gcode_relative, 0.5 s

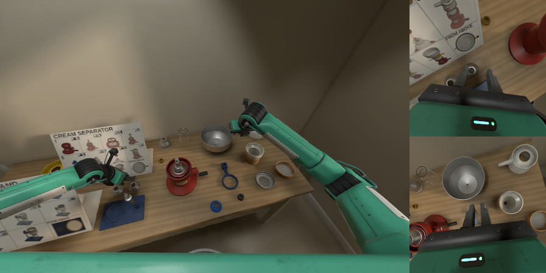R 657 -155 258, 48 8 -88, 16 -99 0, 13. L 489 372 118, 39 -20 -90, -44 -90 1, 42. Base. Camera 136 2 763, 70 0 -72, 1 -100 0

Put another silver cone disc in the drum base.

T2 G91 G1 X-4.2 Y18.1 Z-48.5 A0.3 B-0.4 C-0.1 S42.2
